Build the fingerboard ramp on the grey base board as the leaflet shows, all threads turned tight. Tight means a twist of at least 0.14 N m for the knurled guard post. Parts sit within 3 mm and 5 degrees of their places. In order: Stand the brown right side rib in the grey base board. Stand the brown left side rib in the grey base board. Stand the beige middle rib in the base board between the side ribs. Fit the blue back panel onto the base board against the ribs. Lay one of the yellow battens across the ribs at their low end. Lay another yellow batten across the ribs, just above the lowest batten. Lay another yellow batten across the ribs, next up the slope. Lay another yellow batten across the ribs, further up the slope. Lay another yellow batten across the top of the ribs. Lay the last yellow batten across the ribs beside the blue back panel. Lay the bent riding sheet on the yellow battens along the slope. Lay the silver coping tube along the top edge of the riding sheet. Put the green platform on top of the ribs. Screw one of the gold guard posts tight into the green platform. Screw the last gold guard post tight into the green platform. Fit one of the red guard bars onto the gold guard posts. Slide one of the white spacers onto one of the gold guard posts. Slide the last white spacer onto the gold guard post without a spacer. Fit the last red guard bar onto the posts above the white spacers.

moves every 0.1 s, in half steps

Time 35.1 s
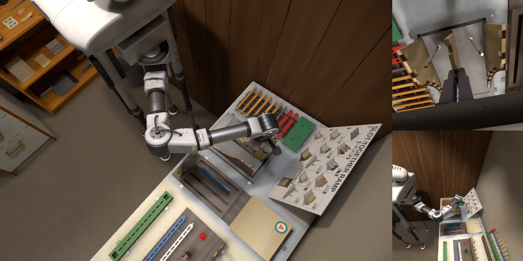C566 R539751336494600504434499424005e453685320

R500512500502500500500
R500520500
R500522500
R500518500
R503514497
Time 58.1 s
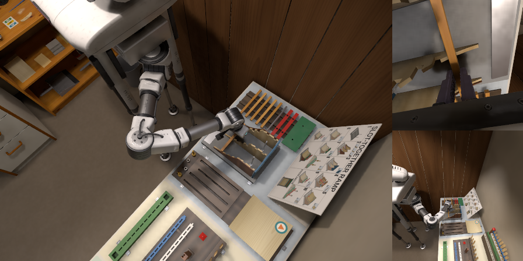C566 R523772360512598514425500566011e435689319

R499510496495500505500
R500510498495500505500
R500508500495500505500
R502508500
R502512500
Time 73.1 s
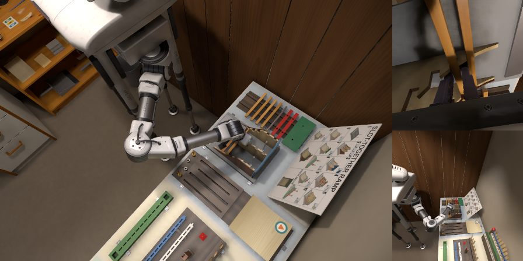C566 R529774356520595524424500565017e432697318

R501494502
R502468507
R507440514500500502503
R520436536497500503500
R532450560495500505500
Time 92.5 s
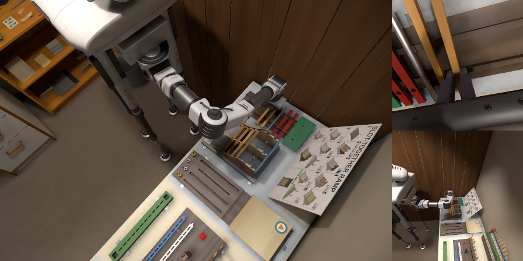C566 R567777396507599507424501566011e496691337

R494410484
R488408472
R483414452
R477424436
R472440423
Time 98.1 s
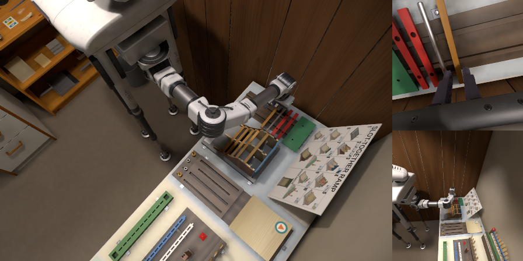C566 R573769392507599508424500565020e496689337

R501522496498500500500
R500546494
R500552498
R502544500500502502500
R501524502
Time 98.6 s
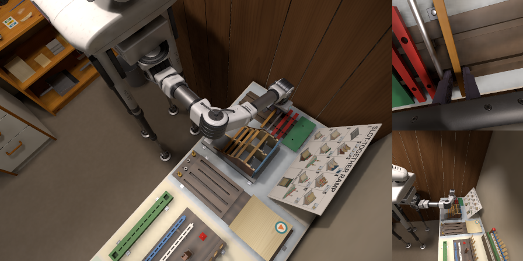C566 R573779391506600507425500566020e498693337

hold
R500500500
R500500500500500500488
hold
R500500500
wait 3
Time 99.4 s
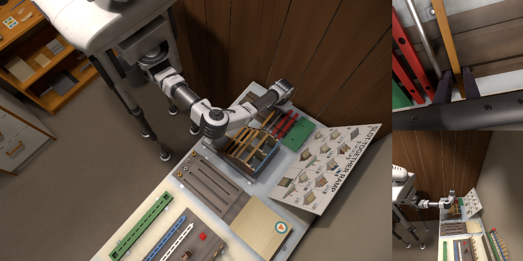C566 R573780391506600507425500566019e498694338

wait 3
R500500500500500500497
R500500500500500500497
R500500500500500500497
R500500500500500500497
R500500500500500500497
R500500500500500500504
hold
hold
R500466500
R500430500
R499404498
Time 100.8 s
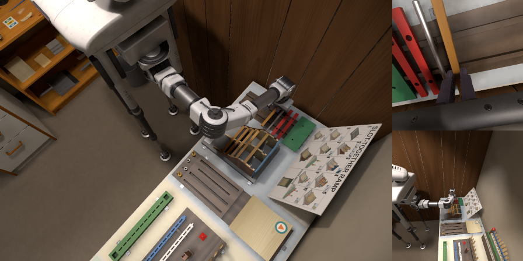C566 R573773391506600507425500566011e497690337

R496398493
R492400475500500500500
R486408457
R477426435
R471446418
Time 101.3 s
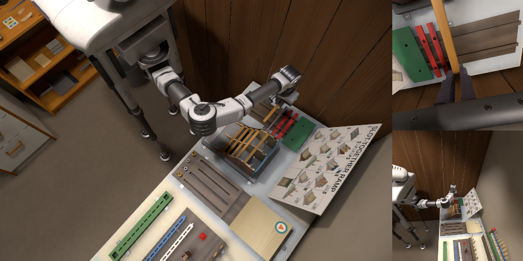C566 R570748383507600507425501566011e488678334

R468468407
R467484403
R466494399
R466496399
R466496399
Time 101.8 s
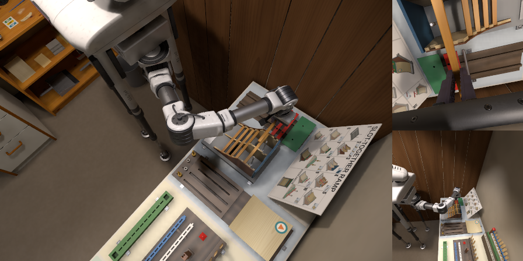C566 R561743357506600507425500566011e471677326

R465498401
R467506409
R472514421
R482530448
R492540475
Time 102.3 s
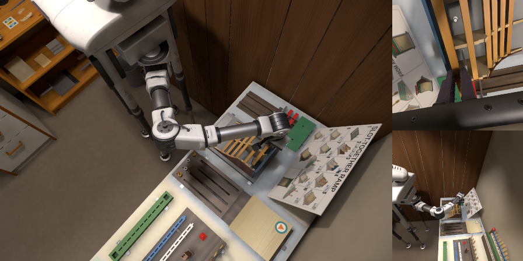C566 R554746335506600507425500566011e460681322

R498530493498498500500
R500510498
hold
hold
R500504502
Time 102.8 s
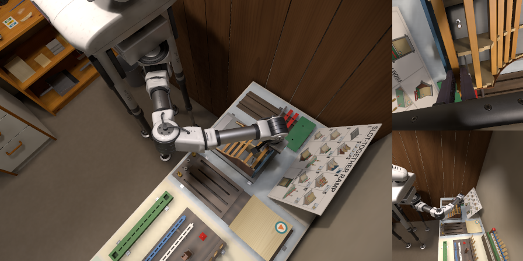C566 R553750334506600507424501565011e459683321

R500510502501502502500
R500516502
R500518500
R498518500500500498500
R500518502
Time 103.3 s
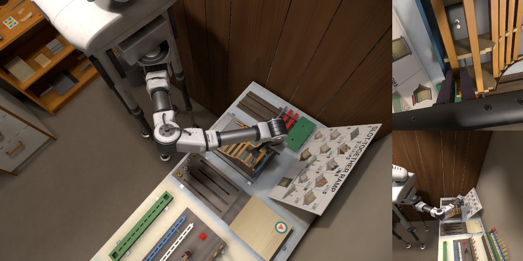C566 R553754334506600507425499566011e460685321

R500512500502500499500
hold
hold
hold
R500500500500500498510
R500500500500500498504
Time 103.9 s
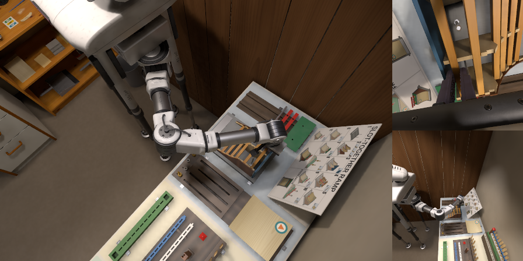C566 R553755334506599508425500566011e459685321

hold
hold
hold
hold
R500486502
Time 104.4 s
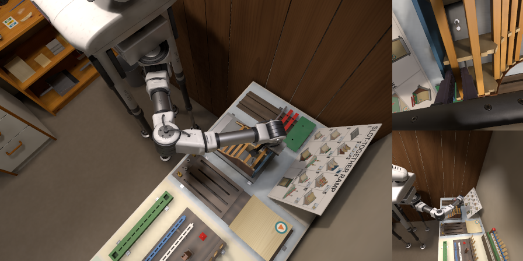C566 R553755334507599508425500566015e459686321

R500458502
R489444485496500499512
R475452452491500494500
R461474424486502490500
R453494408483502487500
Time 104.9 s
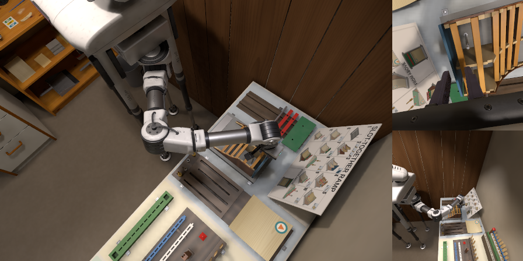C566 R547745323512599501425509566027e451680321

R451504401481502487500
R449508399481502487500
R449508401481500485500
R451508401481500485500
R451510399481502487500
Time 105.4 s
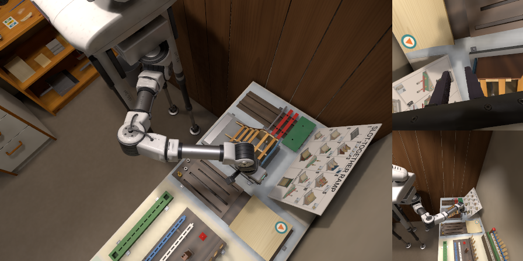C566 R534746297525595484428529563027e432682320

R451512401481502487500
R453524408481500487500
R460540420484500488500
R470552439488500491500
R479560460491500494500
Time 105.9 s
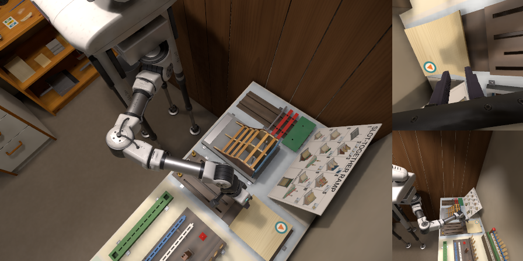C566 R524756276535589471432545558027e419689321

R487564476
R493566488
R497552495498502500500
R500524500
hold
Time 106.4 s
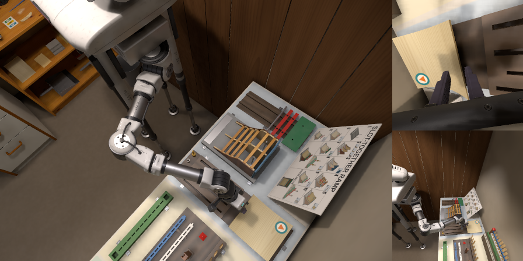C566 R523768274535588469433547558027e418697321

hold
hold
R506520491
R512538486
R517542484
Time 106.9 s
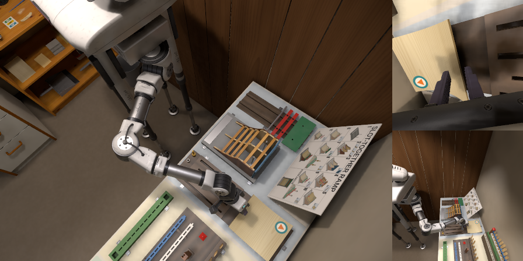C566 R524773272535588469433547558027e420699320

R516534485500498502500
R510518492
R502506499500500500500
R500500500
R500500500500500500473
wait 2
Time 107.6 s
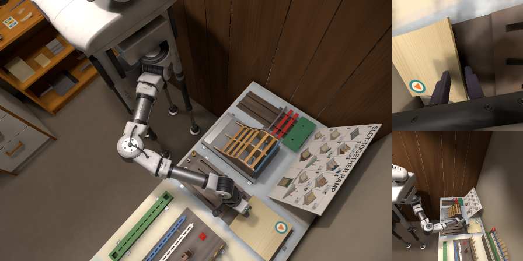C566 R526776270535589470432546557027e423702319

hold
hold
hold
hold
hold
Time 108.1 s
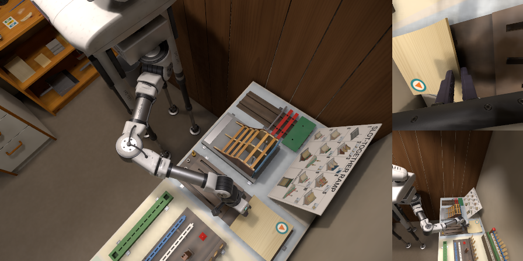C566 R526775270536588468433548557013e422702319

hold
R503482497
R508458494
R511444490
R511442488
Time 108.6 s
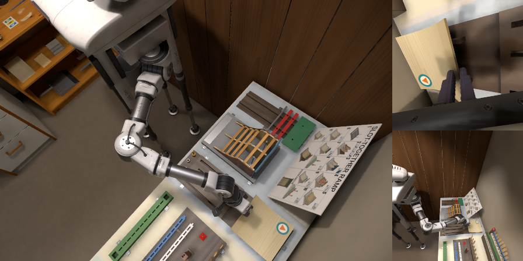C566 R527767269537588468433548556009e423698319

R513444489
R511442490
R503436497
R493430504
R474434522
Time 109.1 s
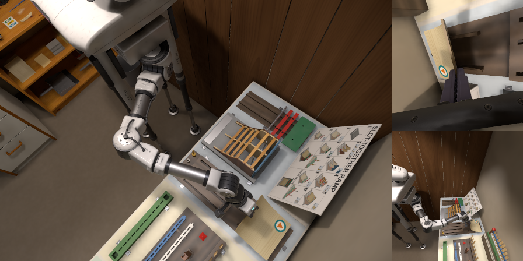C566 R529751268536588469433548557002e424689320

R455440538
R436464556
R423488567
R418504572
R416508574
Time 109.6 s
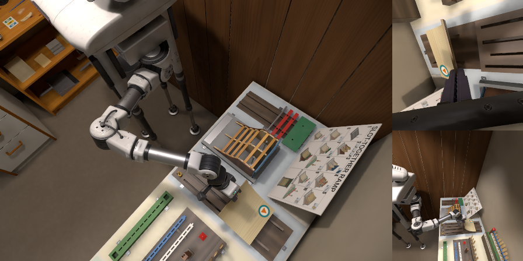C566 R512743282535589469432547557002e405681327

R416508574
R418514572
R431534561
R447556547
R463568534
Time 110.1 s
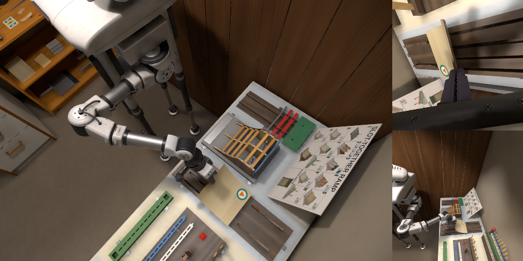C566 R493750299535589470432546557002e386682339

R470568528
R476562523
R476564521
R479560519
R481558518
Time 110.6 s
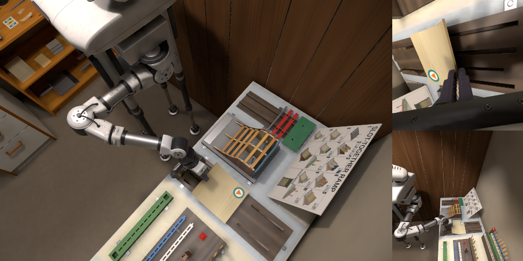C566 R486766305537587468433549557006e379691343

R484552515
R486546513
R492532508
hold
hold
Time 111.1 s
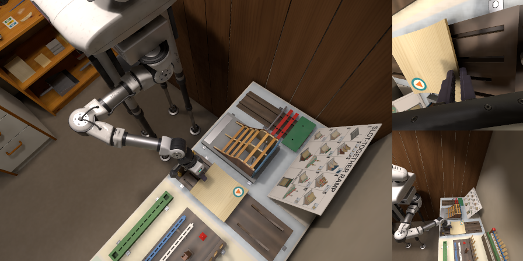C566 R484774307537587468433549557010e377696344

R498506501
R498506501505500503516
hold
hold
R498506501503500505500
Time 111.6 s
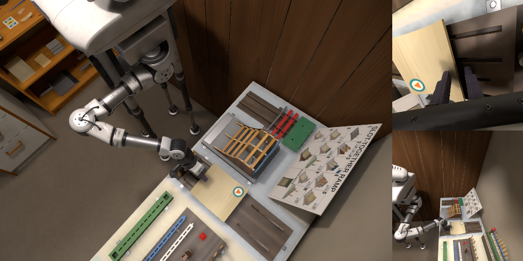C566 R484775308536588470433547558026e377696344

hold
hold
R500494500
R495476503501500502500
R493456504505500505503
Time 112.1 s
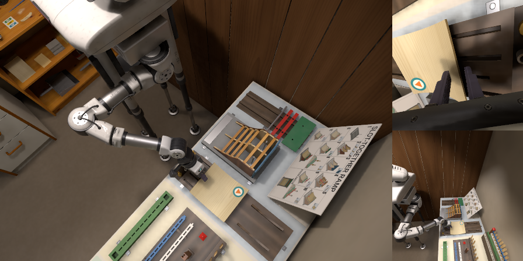C566 R483772308534589470432545558026e378694344

R508450492513500516500
R528456478521500524500
R549470471526500529500
R557482471526500529500
R561492472526500529500
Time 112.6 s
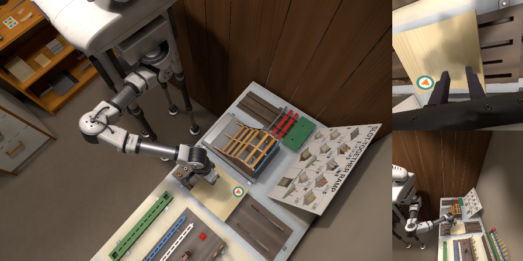C566 R493763302513599489425517564029e397682332

R563498472526500529500
R563500470526500529500
R563500470526500529500
R563498472524500529500
R563496472524500529500
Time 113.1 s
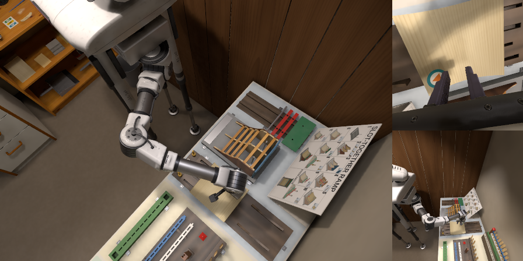C566 R510762294485598512425481564029e431685320

R565498469524500529500
R564504467522500528500
R558518467516502520500
R545530468508502510500
R524522479
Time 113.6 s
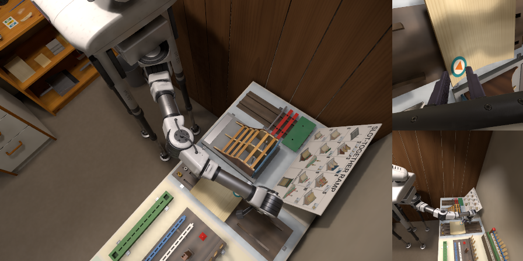C566 R525765287469591527431459560029e468696321

R507510489
R499502496498500500500
hold
R500504500
R498522500498498500500
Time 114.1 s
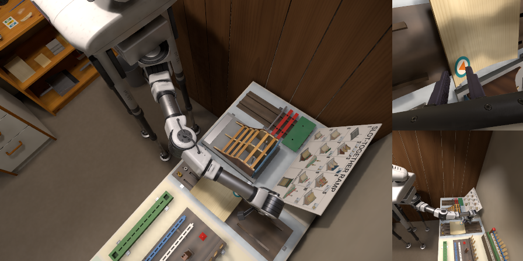C566 R525767286469591526431459560029e470697322

R497540503
R492544506
R489536510
R490520508
hold
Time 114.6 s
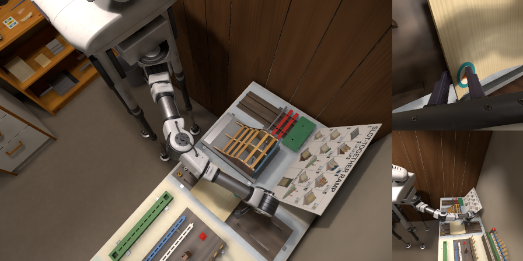C566 R523775288468591525430460560029e467701321

R500500500
R500500500500500500471
R500500500
hold
hold
hold
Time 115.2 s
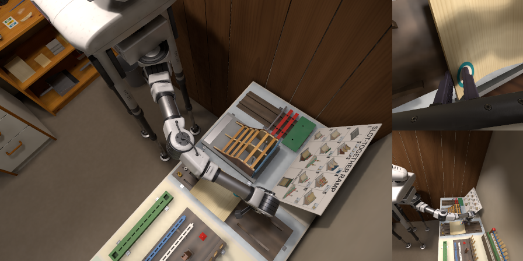C566 R523774288468591526431458559017e468701321

hold
hold
hold
R495490505
R487468511
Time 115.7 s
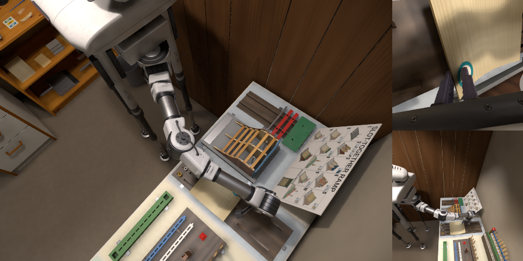C566 R522771289467590527431457559013e468700321

R483454512
R482452514
R486448513
R487444511
R490432508
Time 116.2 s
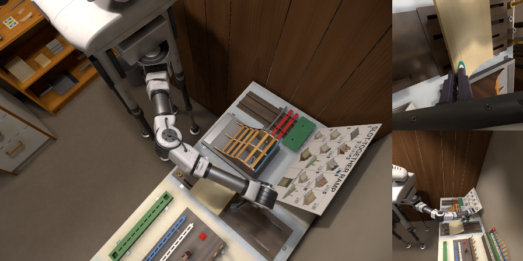C566 R518757292467591526431458559004e459690320

R492420506
R492420506
R495428505
R497456503
hold
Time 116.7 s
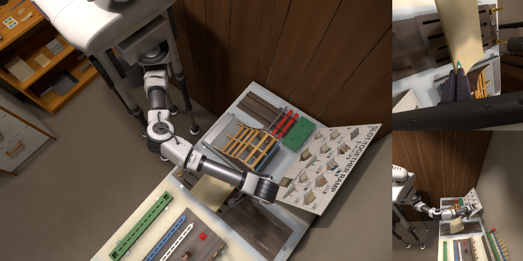C566 R516740294469592525431460560002e455681321

hold
hold
R505464512
R513436530
R528446563501500502500
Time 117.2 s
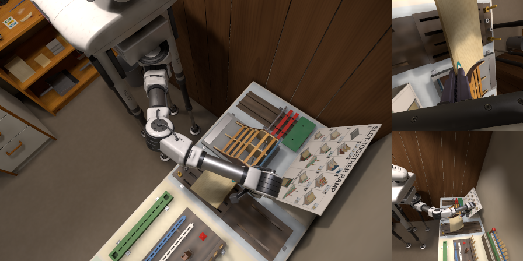C566 R518732298469592525431460560002e454677322

R538480588
R545504600503500503500e517488506
R547512602504500501500e521494505
R547516602504500501500e526502504
R547516602504502501500e530502505
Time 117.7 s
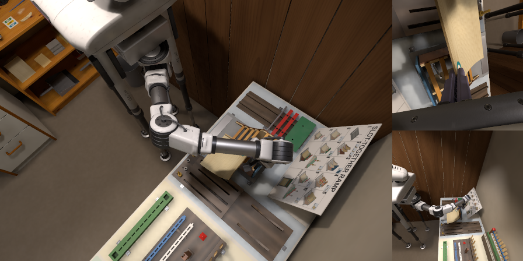C566 R530734325467590527431457559002e459675323

R545516602
R543518599504500501500
R540530588
R533544572
R521556547
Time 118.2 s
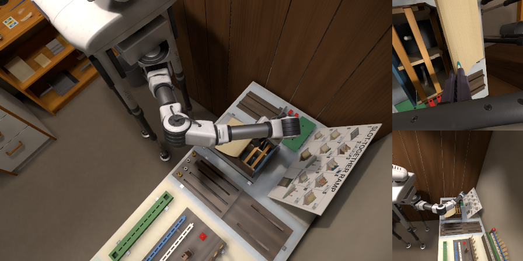C566 R540742348467590529432456558002e468677325

R511558523
R504538509
R501514502
hold
hold
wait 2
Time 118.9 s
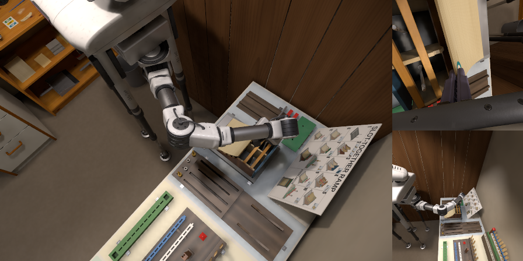C566 R541749350467590529432456558002e471682325

R500506498502502500500
R501514496
R501518496503502503500
R500514498
R498508500501500502500
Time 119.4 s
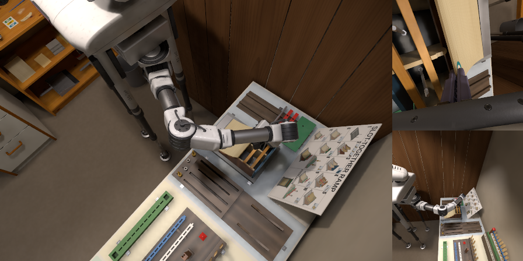C566 R541752349466589532433454558002e471684324

R496506499500500502500
R498506501499500504500
R500510502500500506500
R501510502502500507500
R504510501502500507500
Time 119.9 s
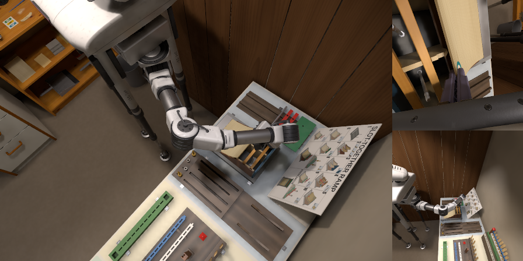C566 R541755349462587532435451558002e473686325

R504508499505500505500
R502508499505500505500
R502506499
hold
hold
R500500500502500500510
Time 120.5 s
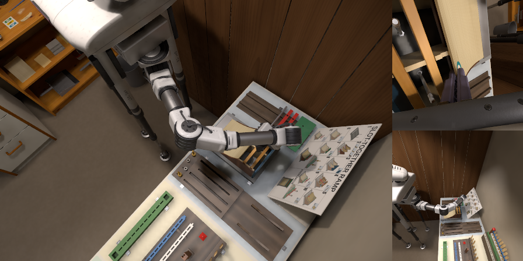C566 R542756349460585534436448557002e476688325

hold
hold
hold
hold
hold
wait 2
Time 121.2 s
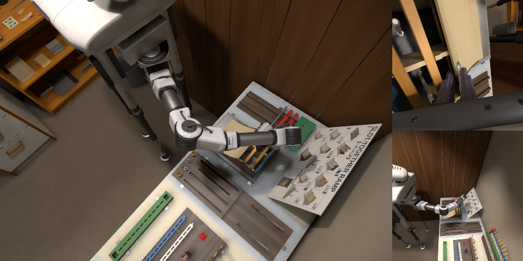C566 R541756349460585534436447556012e476688325

R508480492498500500500
R517458488
R525442498497500495500
R531444518494500490505e509462513
R546472547490500483500e515464516
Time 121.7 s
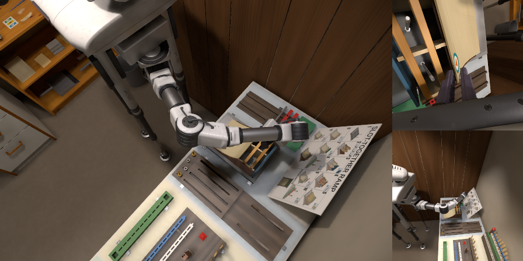C566 R546746349463587532435451558012e478682327

R561504569485500476500e523480516
R569524579484500473500
R570524582483502471500
R568524581483502471500
R569524579484502471500
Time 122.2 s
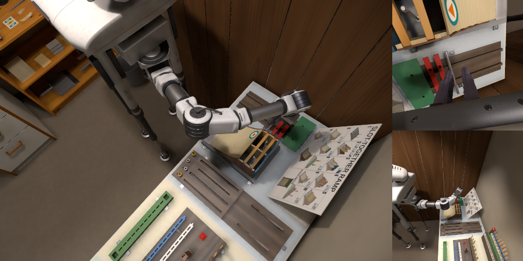C566 R564750369485597519426477563017e486679332

R567532577484502473500
R563542569486502474500
R548550553489502479500
R531558534493502486500
R516564518
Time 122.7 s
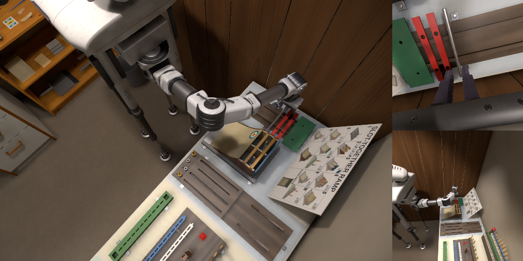C566 R578761385505600508425499566017e497681339

R508560510499500498500
R503538503499500498500
hold
hold
hold
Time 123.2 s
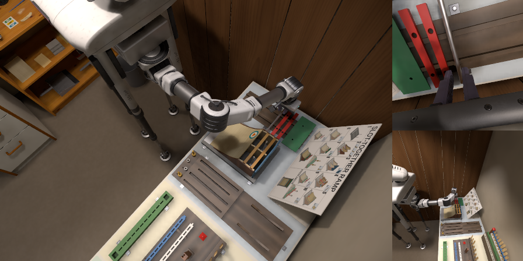C566 R579770386507600507425501566017e499685340

R495510495502500509500
R489522487501498519500
R486530482502498523500
R488532483502498523500
R490536491500500515500
